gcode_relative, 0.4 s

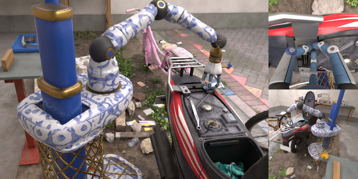R 525 -306 49, -1 1 -100, -91 -41 0, 11, tips 0 -12 145, 14 -2 144, -12 8 145. Base. Camera -671 -775 705, 68 55 -49, 64 -76 3

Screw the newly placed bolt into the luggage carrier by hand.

G91 G1 X0.0 Y0.0 Z0.0 A0.0 B0.0 C0.0 S16.7
M100 (thumb) 0.0 -3.4 -0.1
M100 (index) 1.0 1.0 -0.1
M100 (middle) -1.8 0.5 0.0
